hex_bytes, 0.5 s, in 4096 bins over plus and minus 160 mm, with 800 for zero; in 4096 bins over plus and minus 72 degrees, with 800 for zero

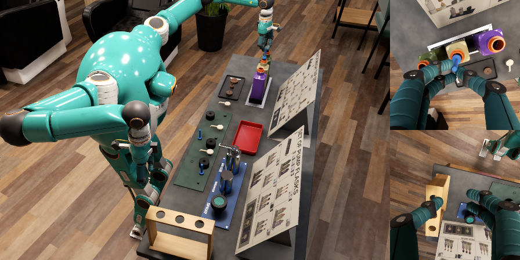R -147 774 629, 0 100 0, 5 0 100, 36, tips 0 -27 145, 12 26 147, -12 26 147. L 343 809 1448, 12 99 3, -64 10 -76, 0, tips 0 9 145, 12 -10 147, -12 -5 145. Base. Camera 1866, 0 69 73, 100 0 0

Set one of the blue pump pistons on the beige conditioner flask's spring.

800800800800800800B728008008008008008008008008007FC810853800800800FFF800800800800800800800800800800800800
